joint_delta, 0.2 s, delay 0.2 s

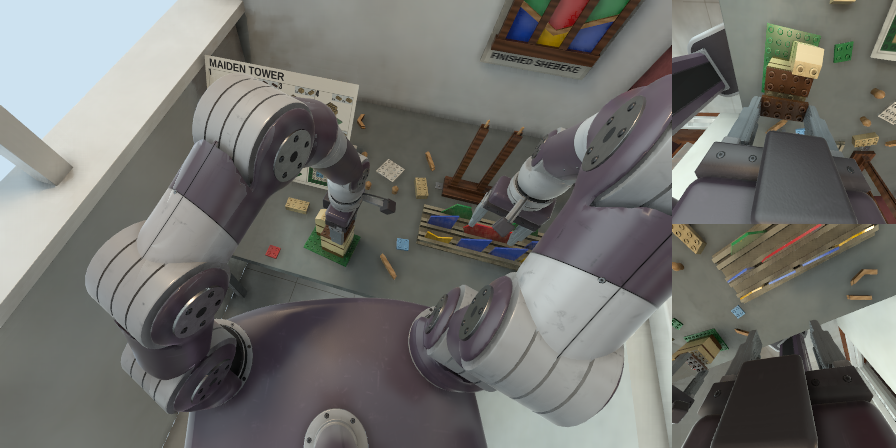R joints 35 -13 41 114 0 38 0, 281 -343 219, 1 0 -100, -58 -82 0, 71. L joints -39 22 33 96 0 29 100, 352 -45 124, 1 0 -100, 87 -49 0, 63. Torso joints 692. Base. Camera 6 -5 789, 47 -3 -88, -6 -100 0

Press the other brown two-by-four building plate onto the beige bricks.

L501506502497500495499490 B500500500
